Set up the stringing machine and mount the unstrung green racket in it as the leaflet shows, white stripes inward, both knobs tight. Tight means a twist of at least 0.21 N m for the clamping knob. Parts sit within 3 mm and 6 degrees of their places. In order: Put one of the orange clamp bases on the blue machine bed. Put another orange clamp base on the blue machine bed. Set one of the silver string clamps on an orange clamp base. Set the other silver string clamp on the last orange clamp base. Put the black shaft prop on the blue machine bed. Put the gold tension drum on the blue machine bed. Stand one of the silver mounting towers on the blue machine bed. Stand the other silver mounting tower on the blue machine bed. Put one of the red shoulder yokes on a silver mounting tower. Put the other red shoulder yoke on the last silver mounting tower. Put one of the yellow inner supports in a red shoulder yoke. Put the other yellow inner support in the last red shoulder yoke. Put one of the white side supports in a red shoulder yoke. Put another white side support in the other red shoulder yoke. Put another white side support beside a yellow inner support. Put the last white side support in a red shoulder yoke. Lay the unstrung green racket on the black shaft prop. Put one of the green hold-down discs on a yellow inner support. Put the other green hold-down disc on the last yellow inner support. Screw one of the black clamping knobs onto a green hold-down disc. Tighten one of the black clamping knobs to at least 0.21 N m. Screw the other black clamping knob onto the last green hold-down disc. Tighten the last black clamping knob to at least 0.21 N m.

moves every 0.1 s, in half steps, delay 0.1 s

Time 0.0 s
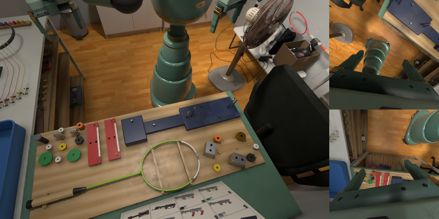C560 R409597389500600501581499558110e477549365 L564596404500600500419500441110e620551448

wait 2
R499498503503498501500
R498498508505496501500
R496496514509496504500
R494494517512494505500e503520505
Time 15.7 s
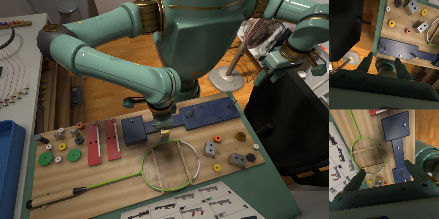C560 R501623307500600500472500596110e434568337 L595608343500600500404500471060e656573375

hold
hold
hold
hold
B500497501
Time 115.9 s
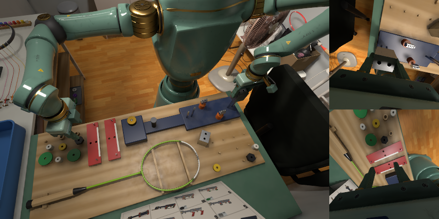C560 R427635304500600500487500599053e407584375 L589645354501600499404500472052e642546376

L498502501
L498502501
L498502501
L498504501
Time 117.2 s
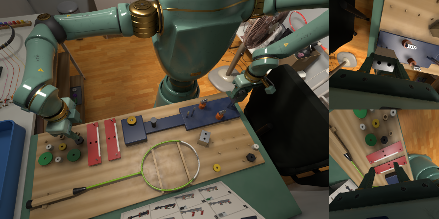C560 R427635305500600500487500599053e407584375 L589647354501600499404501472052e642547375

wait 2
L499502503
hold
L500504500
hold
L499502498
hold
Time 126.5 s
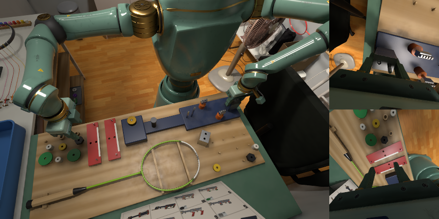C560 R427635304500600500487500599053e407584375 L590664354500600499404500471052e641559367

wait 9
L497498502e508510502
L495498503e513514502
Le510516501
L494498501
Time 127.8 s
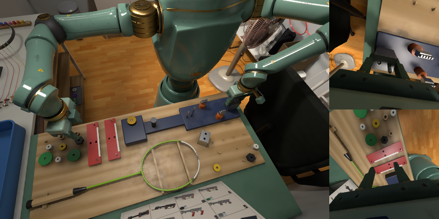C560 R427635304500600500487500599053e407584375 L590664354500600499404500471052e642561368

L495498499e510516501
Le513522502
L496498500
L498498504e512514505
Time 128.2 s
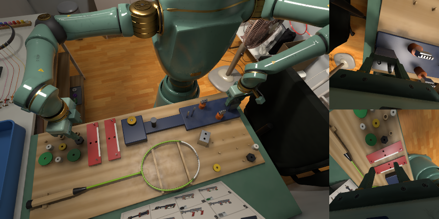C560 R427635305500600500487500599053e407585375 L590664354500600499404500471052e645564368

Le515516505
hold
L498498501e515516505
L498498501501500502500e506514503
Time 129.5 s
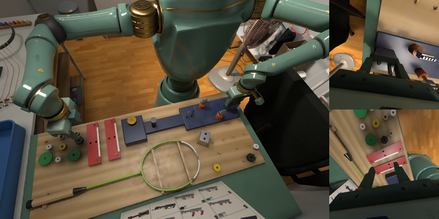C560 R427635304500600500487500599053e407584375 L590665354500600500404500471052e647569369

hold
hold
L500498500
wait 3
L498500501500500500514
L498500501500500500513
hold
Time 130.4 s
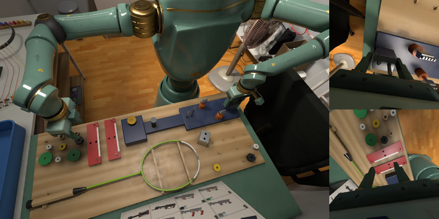C560 R427635304500600500487500599053e407584375 L589665354500600500404500471065e647569369

L501498502
L501492502
L501468502
L497446495
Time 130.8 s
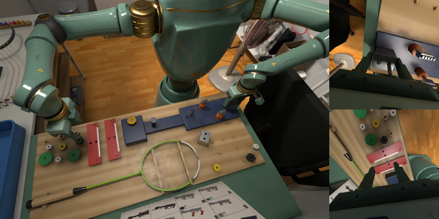C560 R427635304500600500487500599053e407584375 L590663354500600500404500471065e647567369

L482436480500506500500
L465442463500514500500
L445460440500524500500
L431480424500532500491
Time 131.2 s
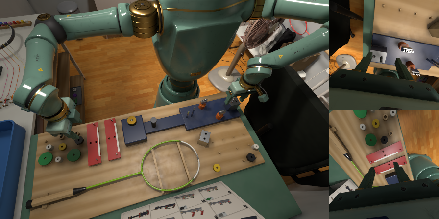C560 R427635305500600500487500599053e407584375 L583651346500600499402500481065e642560368

L425494418500536500500
L424500417500536500500
L424506417500536500500
L424512417498536501500
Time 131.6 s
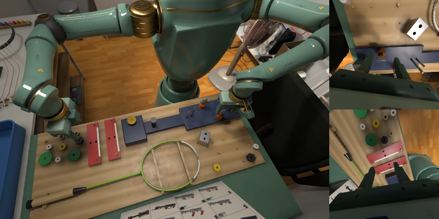C560 R427635304500600500487500599053e407584375 L568651329500600501400500506056e626566358

L424520417498536501500
L430528423498534501500
L446538441498526501500
L464542461497516499500
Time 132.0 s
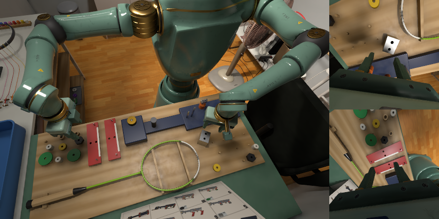C560 R427635304500600500487500599053e407584375 L554656313500600502404500529056e610578351

L483532478496508500500
L493518488497504502500
L500506496498502501500
L500502500
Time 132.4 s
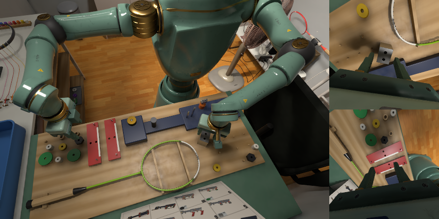C560 R427635304500600500487500599053e407584375 L551661310500600501406500533056e606582351

hold
hold
hold
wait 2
L499514503
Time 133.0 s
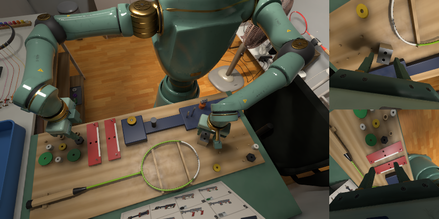C560 R427635304500600500487500599053e407584375 L551661310500600500406500533056e606582351

L499528503
L499536503
L500536500
L500530500
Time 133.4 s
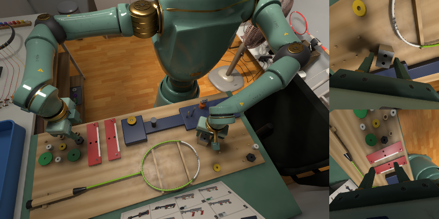C560 R427635304500600500487500599053e407584375 L551668310500600501406500533056e605587350

L500520500
L499510503
hold
L501500502
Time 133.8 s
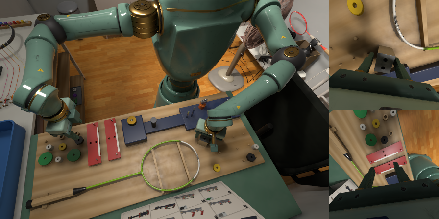C560 R427635304500600500487500599053e407584375 L551671311500600500406500533056e605589351

L502498499500500500460
L500498500500500500460
L500500500500500500460
hold
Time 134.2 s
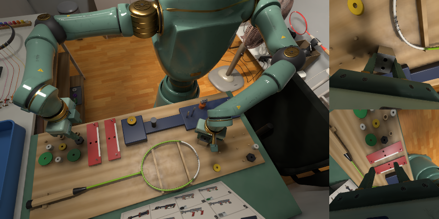C560 R427635304500600500487500599053e407584375 L551671310500600500406500533040e605589351

hold
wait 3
L499476503500504500500
L499448505500512500500
L493414516500534500500
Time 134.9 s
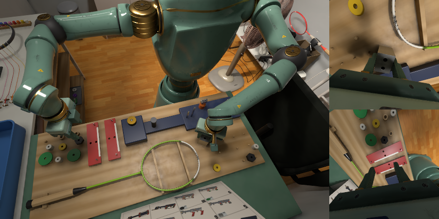C560 R427635304500600500487500599053e407584375 L551666311500600500407500537040e606586350

L484394532500558500500
L472394555500572500500e512438505
L461410576502578499500e501442506
L452430590502578499500
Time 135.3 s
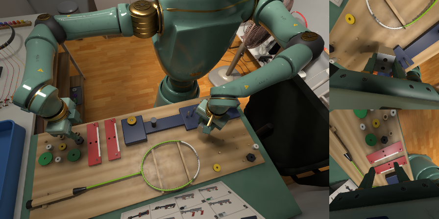C560 R427635304500600500487500599053e407584375 L546646321500600500434500575040e608574351

L450448593502574499500
L460476579502556499500
L472498555501534502500
L485506530501516502500
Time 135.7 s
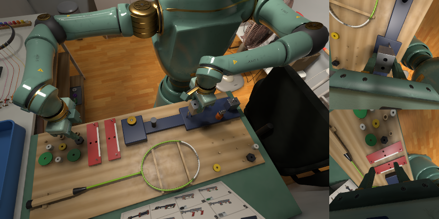C560 R426635305500600500487500599053e407584375 L537641336500600500468500595040e606571352

L493502516500508500500
hold
hold
hold
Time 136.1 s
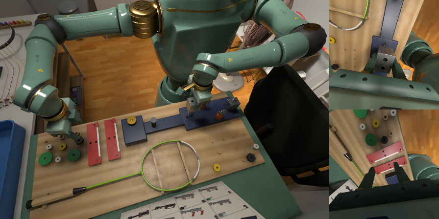C560 R427635304500600500487500599053e407584375 L536641338500600500472500596040e605571352

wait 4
L499500503
L497504502
L497508502
L499508503
L501510502
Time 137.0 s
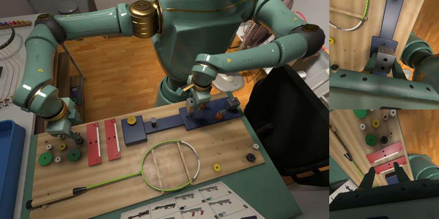C560 R427635304500600500487500599053e407584375 L536643338500600500472500596040e604572351

L501510502
L500510500
L498508501
L498508501
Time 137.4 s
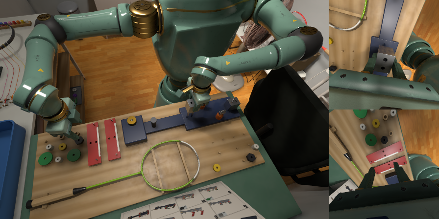C560 R427635304500600500487500599053e407584375 L536645338501600500472500596040e604574351

L498510501
L498510501
L500510500
L500498500
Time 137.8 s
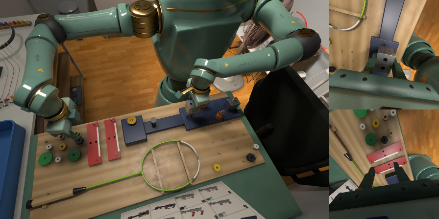C560 R427635305500600500487500599053e407584375 L536647338501600500472501596040e604575351

hold
hold
hold
hold
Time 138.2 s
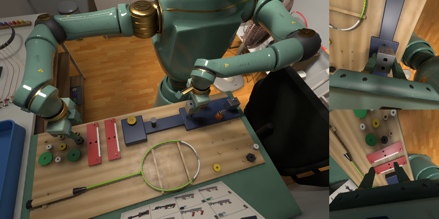C560 R427635304500600500487500599053e407584375 L536647338501600500472500596040e604575351

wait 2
L503500501
hold
L505500501
hold
L500498504
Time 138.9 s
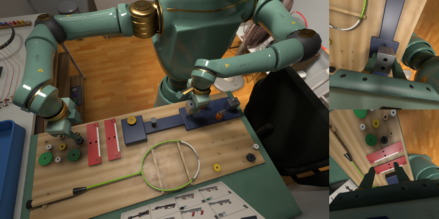C560 R427635304500600500487500599053e407584375 L536647338500600500472500596040e605575351

hold
L498496501
L499496498
hold
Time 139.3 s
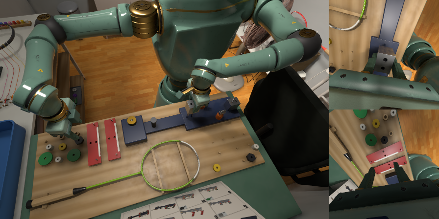C560 R427635304500600500487500599053e407584375 L536647338500600500472500596040e605575351

L499498498
L498498501
L499498503
hold
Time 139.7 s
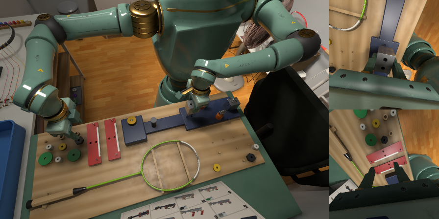C560 R427635304500600500487500599053e407584375 L536647338501600500472500596040e604575351

L501500502
L503504501
L501508502
L501510502
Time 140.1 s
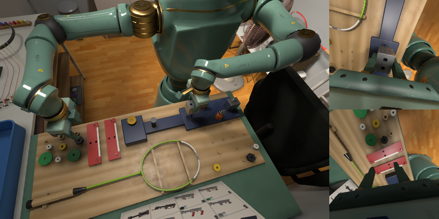C560 R427635304500600500487500599053e407584375 L536648338500600500472500596040e605576351

L499510503
L501510502
L500510500
L500508500
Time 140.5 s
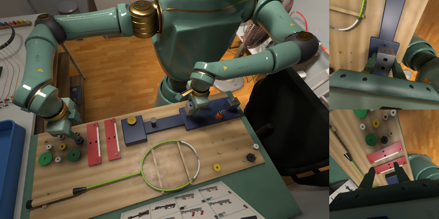C560 R427635304500600500487500599053e407584375 L536651338500600500472500596040e604578351

L499508503
L501508502
L501510502
L500510500
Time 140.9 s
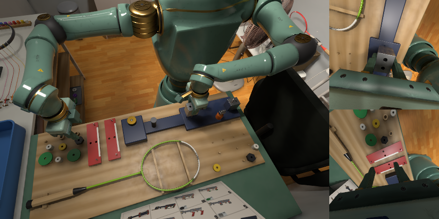C560 R427635304500600500487500599053e407584375 L536653338500600500472500596040e604579351

L500510500
L500508500
L501508502
L499508503
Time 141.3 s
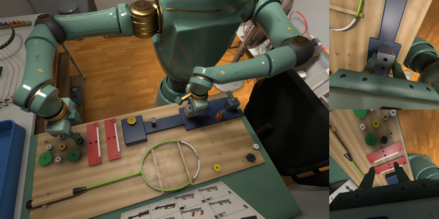C560 R427635304500600500487500599053e407584375 L536656338500600500472500596040e604581350

L499510503
L500510500
L500510500
L501508502
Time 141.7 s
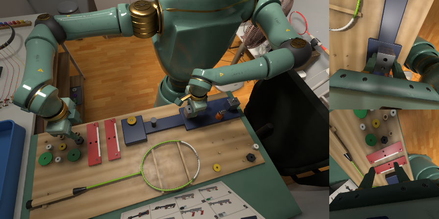C560 R427635304500600500487500599053e407584375 L536658338500600500472500596040e604583350

L501508502
L501508502
L500510500
L500510500
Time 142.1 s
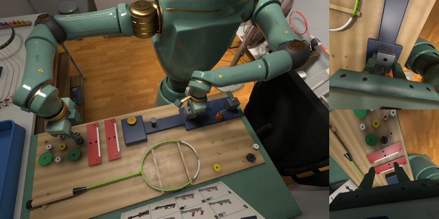C560 R427635304500600500487500599053e407584375 L536661338500600500472500596040e603585350

L500510500
L501508502
L499508503
L499508503
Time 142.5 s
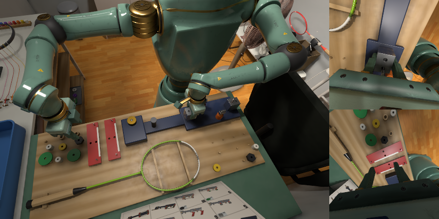C560 R427635304500600500487500599053e407584375 L536663338501600500472500596040e603586350

L500510500
L500508500
L501504502
hold
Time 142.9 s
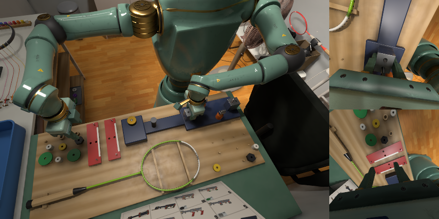C560 R427635304500600500487500599053e407584375 L536665338500600500472500596040e603588350

hold
L501500502500500500514
L501500502500500500513
hold
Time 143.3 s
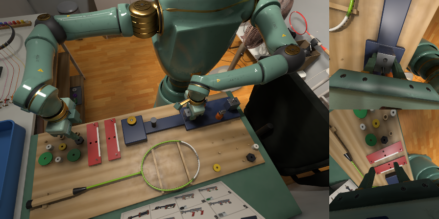C560 R427635304500600500487500599053e407584375 L536665338500600500471500596053e603588350

L500500500
R500502500500496500500 L500494500
R501518502500484500500 L500470500
R499534503500466500500 L502440499
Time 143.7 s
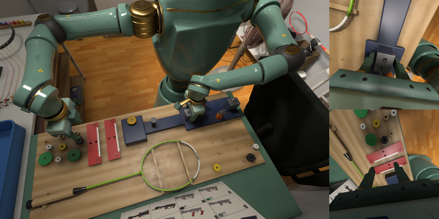C560 R427637304500600500483500598053e407584375 L536663338500600500472501596053e603586350

R499544503500446500500 L510416497
R499548503500430500515 L524406489
R501548502498422501500 L544410477
R500546500497420499500 L563422469
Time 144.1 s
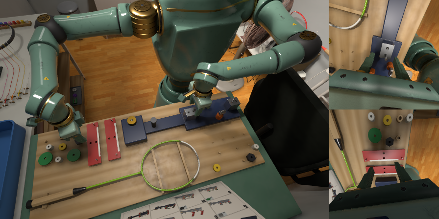C560 R426647305499600500440499580068e407585375 L541645335500600499472501596053e609574352

R503546501499420498500 L577436461
R500546500500420500500 L584450454
R500546500500420500500 L591462450
R498548501500422500500 L594470451
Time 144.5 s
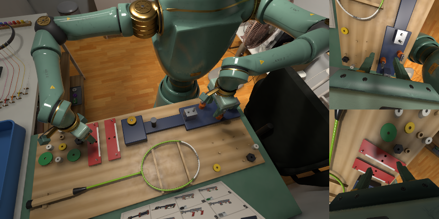C560 R427657305500600501406500534068e408585373 L558634326500600499472500596053e623569356

R499548503498422501500 L596478450
R500546500498426501500 L596484450
R500544500500438500500 L596488450
R500538500500456500500 L596490450
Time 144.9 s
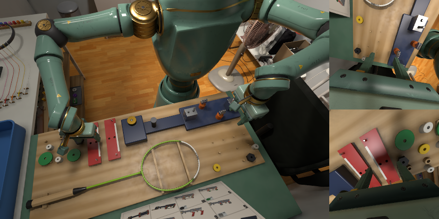C560 R427667305500600500402500482068e409586370 L578630316500600500472500596053e635570361

R499524503500474500500 L595492448
R501510502499488498500 L595492448
L597494449
R498500501 L597498449
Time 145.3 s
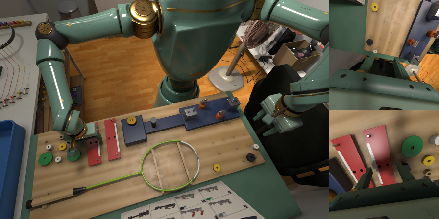C560 R427671305500600500405500470068e409586369 L599629306500600500472500596053e641573364

L595504448
L589512451
L570524462
L550534474
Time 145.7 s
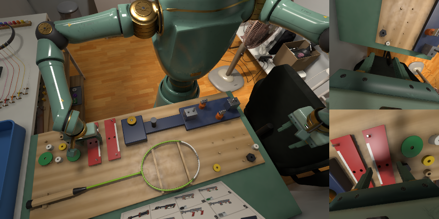C560 R427671305500600500405500470068e409586369 L617632296500600501472499596053e642577363

L526526485
L509512492
L501502497
L500500500
